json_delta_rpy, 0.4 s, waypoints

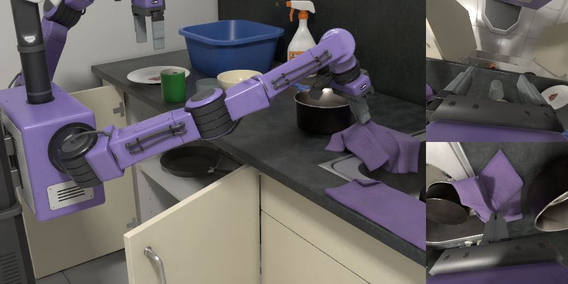R 715 -435 460, 44 -4 -90, 9 100 0, 3. L 359 -3 630, 0 0 -100, 0 100 0, 94. Camera -259 -1333 941, 48 79 -39, 85 -53 -4

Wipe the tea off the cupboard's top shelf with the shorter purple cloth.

{"right": {"position": {"x": -0.5, "y": 0.4, "z": 46.1}, "rotation": {"roll": -0.1, "pitch": -0.1, "yaw": 0.0}, "grip": 0.00}, "left": {"position": {"x": 0.0, "y": 0.1, "z": 46.6}}}
